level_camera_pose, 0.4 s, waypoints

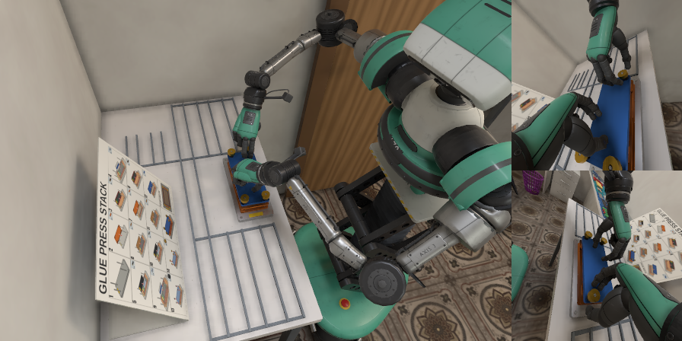R 37 869 777, 0 100 0, -25 0 -97, 37, tips 15 21 124, 24 72 125, 6 73 125, -10 41 62, -22 40 55. L 31 872 639, -8 99 8, 75 11 -65, 37, tips 15 -21 124, 23 -72 125, 6 -73 125, -10 -40 66, -22 -39 60. Base. Camera 948, 5 78 62, 100 -6 0
R509717444500600500475500403037t500500500i500500500m500500500r500500500l500500500 L508718410492599508575511435037t500500500i500500500m500500500r500500500l500500500 B500500500

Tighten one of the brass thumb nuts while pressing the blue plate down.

R509718444501600500555499416037r500500503l500499504 L508720410491599508575512435034t503497500m500501500
